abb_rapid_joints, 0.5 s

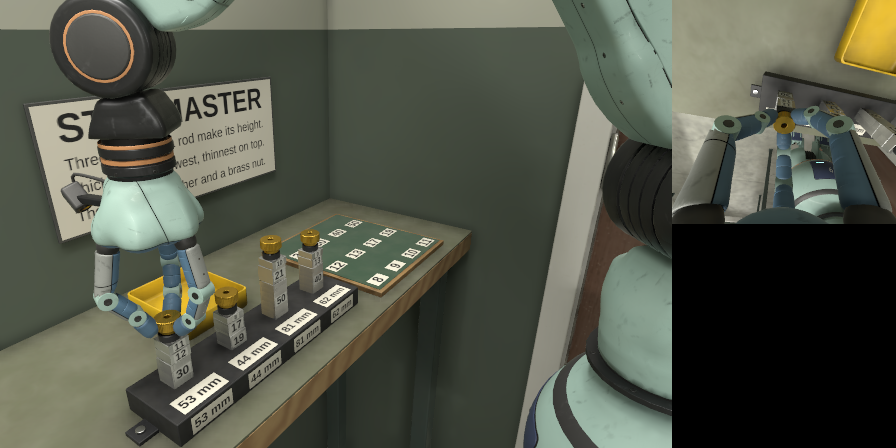R joints -34 19 106 -6 49 146, 376 262 95, 0 0 -100, -30 -95 0, 19, tips 0 -16 146, 15 9 146, -16 9 146. Torso joints 271. Base. Camera 12 482 354, 54 -75 -38, -82 -58 -1
MoveAbsJ [-34.4,19.1,105.6,-6.0,49.0,145.8], vmax, fine, tool0;
g_MoveTo 18.6;
Set_thumb [0.0,-16.5,146.3];
Set_index [15.1,9.0,145.7];
Set_middle [-15.6,8.7,146.1];
Set_torso [271.3];
Set_base [0.0,0.0,0.0];

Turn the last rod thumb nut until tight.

MoveAbsJ [-34.3,19.0,105.6,-5.7,49.0,161.7], vmax, fine, tool0;
g_MoveTo 29.1;
Set_thumb [0.0,-23.0,146.8];
Set_index [20.1,12.2,146.2];
Set_middle [-20.8,11.6,146.6];
Set_base [-0.1,0.2,0.0];
